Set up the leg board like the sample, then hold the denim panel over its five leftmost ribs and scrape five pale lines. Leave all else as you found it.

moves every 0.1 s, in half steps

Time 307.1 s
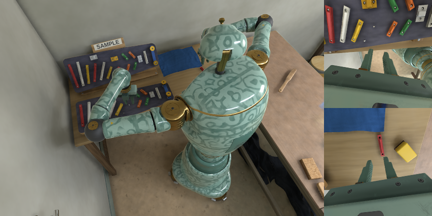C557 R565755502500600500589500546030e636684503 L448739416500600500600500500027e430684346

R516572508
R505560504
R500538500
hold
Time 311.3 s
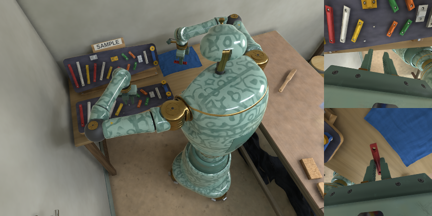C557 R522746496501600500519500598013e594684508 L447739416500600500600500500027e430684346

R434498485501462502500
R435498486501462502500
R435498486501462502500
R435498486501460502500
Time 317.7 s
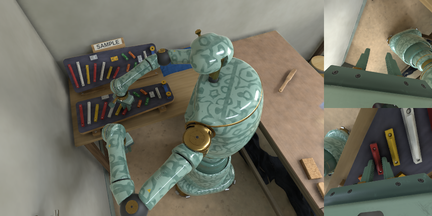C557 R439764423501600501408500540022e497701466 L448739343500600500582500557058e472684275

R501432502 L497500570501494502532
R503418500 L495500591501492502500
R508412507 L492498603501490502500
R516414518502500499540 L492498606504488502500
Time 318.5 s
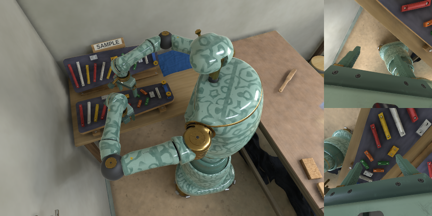C557 R447737434500600501414500551090e502684481 L445739384497600502574501568090e452682311

R565500591499532498500 L492498606504490502500
R565502594499532498500 L492500606504488505500
R565502594499532498500 L492500606504488505500
R567502593500532497500 L493498605504490502500
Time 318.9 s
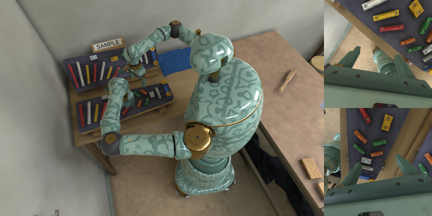C557 R460737454500600500428500570090e517683500 L443739407495600503568501574090e449681333

R567500593500532497500 L493498605504490502500
R565500594500532500500 L492500606504490502500
R565502594500532500500 L492512596502490503500
R565502594499532498500 L494532579502492503500
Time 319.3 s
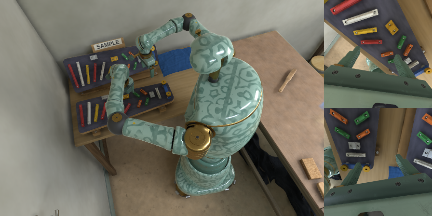C557 R472737471499600500444500583090e535682513 L442739426495600504563500578090e453682355

R561502589499532498500 L496546551504494502500
R557502580500532500500 L497548522
R543512560502524499500 L498534504
R526528538502512499500 L499516498
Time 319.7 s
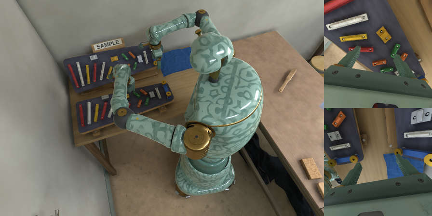C557 R485738489499600500465500594090e553683520 L441748436494600505560500580090e456688362

R512530516
R505516506
hold
hold
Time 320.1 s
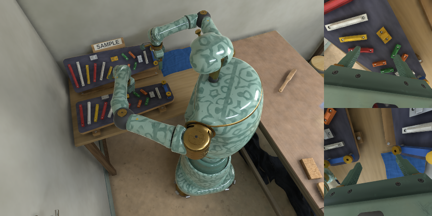C557 R487742493500600500467500595090e555684520 L441749436493600505560500580090e456689361

hold
hold
hold
L503498498
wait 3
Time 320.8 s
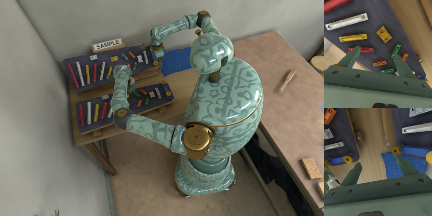C557 R487742493500600500467500594090e555684520 L441749435493600505560500580090e456689361

B500500496
B500500487
B500500473
B500500460
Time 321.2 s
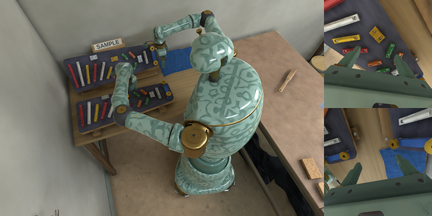C557 R493742497500600500472500596090e560684520 L444749442494600506564500577090e455689365

B500500448
L502500499 B500499438
B501499431
R502500499 B501500427
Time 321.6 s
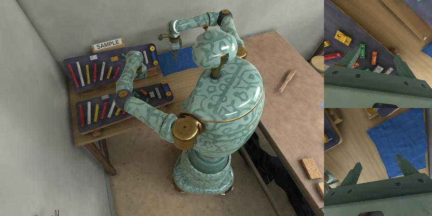C557 R517742509500600500491500600090e585684520 L458749464495600507578500563090e454689386

B500500424
B500499424
B500499427
B500500433
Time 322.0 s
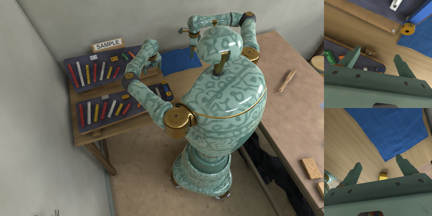C557 R546742517500600500513500599090e616684512 L480749487496600508590500544090e458689411

B500500441
B501500451
B501499463
B500499476
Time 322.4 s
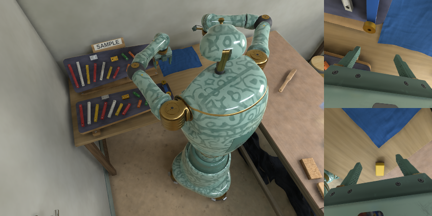C557 R565742519500600500526500596090e635684504 L494749498497600508595500532090e464689427

B500500489
hold
hold
hold
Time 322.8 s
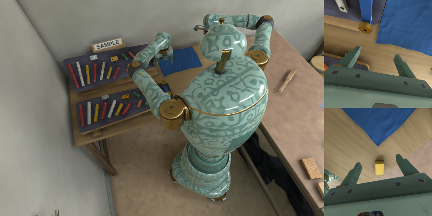C557 R566742519500600500527500596090e637684502 L495749498498600508595500531090e465689429

hold
hold
hold
L498508501510500503460
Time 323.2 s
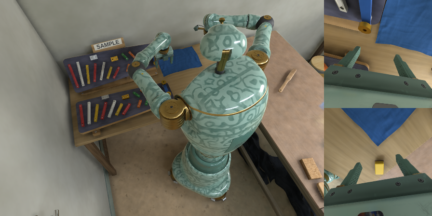C557 R566742519500600500527500596090e637684502 L495750498497600509595500531090e465689429

R500504500500502500460 L498520504518498507460
R496524501500508500460 L498530507524496509468
R492548503500514500460 L496536508530496510500
R490574507500520500486 L497538510534496512500
